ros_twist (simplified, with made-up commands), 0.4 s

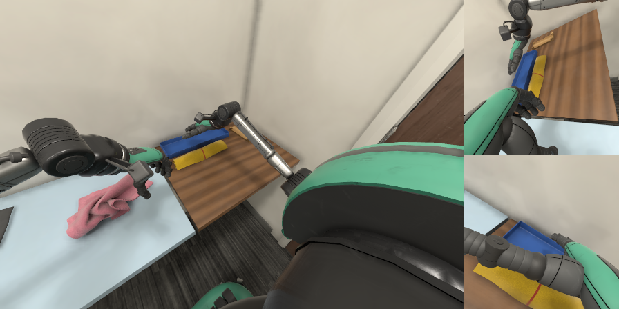R 578 -320 883, 2 21 -98, 100 1 2, 96, tips 122 1 36, 26 141 100, 4 148 107, -17 140 103, -37 122 87. L 422 -95 958, -1 1 -100, -51 86 1, 60, tips 15 -9 124, 21 -84 126, 4 -84 125, -12 -84 122, -28 -87 109. Base. Head -41 37. Camera 120 -57 1303, 52 -53 -67, -65 -75 8

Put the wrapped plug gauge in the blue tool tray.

right_twist: {linear: {x: 0.017, y: -0.002, z: -0.018}, angular: {x: 0.00, y: 0.01, z: -0.03}}
right_gripper: {position: 0.080}
right_thumb: {thumb_x: -0.259, thumb_y: 0.012, thumb_z: 0.190}
right_index: {index_x: -0.010, index_y: -0.100, index_z: 0.034}
right_middle: {middle_x: 0.000, middle_y: -0.093, middle_z: 0.015}
right_ring: {ring_x: 0.006, ring_y: -0.078, ring_z: 0.015}
right_little: {little_x: 0.015, little_y: -0.050, little_z: 0.032}
left_twist: {linear: {x: 0.000, y: 0.000, z: 0.000}, angular: {x: 0.00, y: 0.00, z: 0.00}}
left_gripper: {position: 0.061}
left_thumb: {thumb_x: 0.000, thumb_y: 0.000, thumb_z: 0.000}
left_index: {index_x: 0.000, index_y: 0.000, index_z: 0.000}
left_middle: {middle_x: 0.000, middle_y: 0.000, middle_z: 0.000}
left_ring: {ring_x: 0.000, ring_y: 0.000, ring_z: 0.000}
left_little: {little_x: 0.000, little_y: 0.000, little_z: 0.000}
cmd_vel: {linear: {x: 0.000, y: 0.000}, angular: {z: 0.000}}
head: {pan: 0.00, tilt: 0.00}
